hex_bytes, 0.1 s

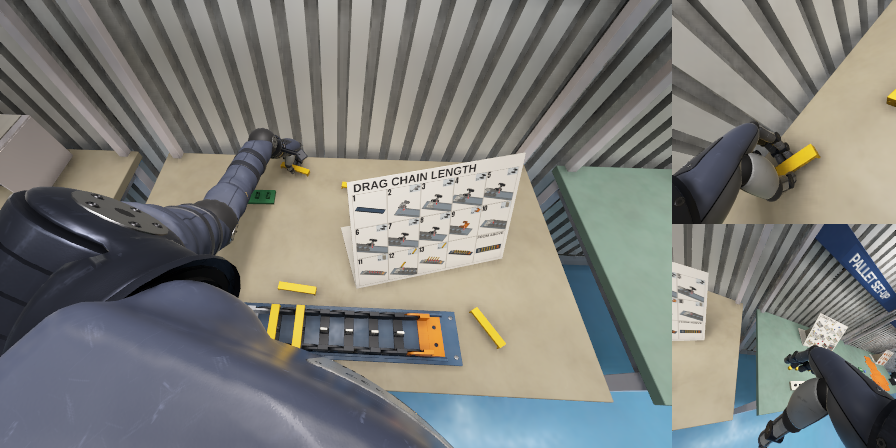R 582 330 19, 0 100 0, 55 0 84, 96, tips 15 -12 123, 21 106 124, 4 106 125, -13 107 122, -28 104 102. L -138 734 657, 0 100 0, -37 0 -93, 16, tips 15 -31 124, 24 -62 125, 7 -62 125, -10 -40 64, -21 -39 58. Base. Camera 752, 0 86 51, 100 0 0

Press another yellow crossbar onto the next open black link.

8008008008008008000008008008008008008008008008008008008008008008008037FC7F5800800800FF48008008008048137FA8008117FF8008007EE80C8007EE800800800
